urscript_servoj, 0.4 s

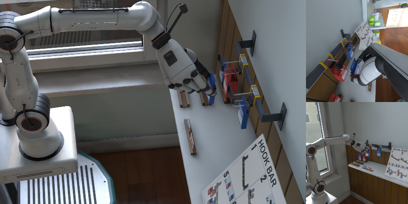R joints 5 -7 100 -64 64 104, 646 -179 1022, 68 -5 -74, -7 -100 0, 30, tips 21 31 176, 22 101 178, 9 64 89, -14 60 80, -31 59 73. Torso joints 240. Base. Camera 275 -1226 2085, 12 68 -72, 98 -19 -1
servoj([0.0830, -0.1233, 1.7536, -1.1198, 1.1121, 1.8181])
rq_move(198)
set_thumb([0.021, 0.031, 0.176])
set_index([0.022, 0.101, 0.178])
set_middle([0.009, 0.064, 0.089])
set_ring([-0.014, 0.060, 0.080])
set_little([-0.031, 0.059, 0.073])
set_torso([0.240])
set_base([0.000, 0.000, 0.0000])

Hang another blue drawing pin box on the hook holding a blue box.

servoj([0.2986, -0.1028, 1.7491, -0.9757, 0.8802, 1.7538])
rq_move(227)
set_thumb([0.023, 0.049, 0.173])
set_index([0.024, 0.083, 0.174])
set_ring([-0.014, 0.060, 0.079])
set_little([-0.030, 0.059, 0.073])
